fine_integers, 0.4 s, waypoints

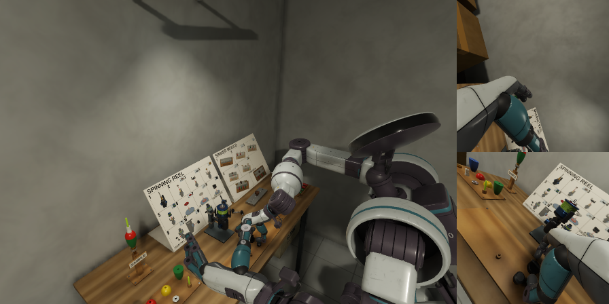R 579 153 8, 3 1 -100, 95 30 3, 25, tips 24 27 133, 25 90 135, 9 54 93. L 451 531 409, 69 -72 12, -72 -65 24, 119, tips 21 14 152, 30 -130 154, 6 -130 154. Base. Camera 170 866 817, 54 -73 -41, -81 -58 -3
57950,15253,759,18404,25184,354,2471,2373,2702,13319,2468,8985,13543,876,5442,9285,45050,53075,40878,16266,-4744,16591,11900,2148,1358,15192,2990,-12971,15356,580,-13020,15446,0,0,0

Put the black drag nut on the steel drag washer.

57950,15253,559,18512,25103,359,1961,2422,3100,13315,2521,8531,13526,877,5443,9297,44946,53077,40947,16212,-4847,16694,11900,2135,1349,15194,2995,-12955,15362,580,-13005,15449,47,39,9
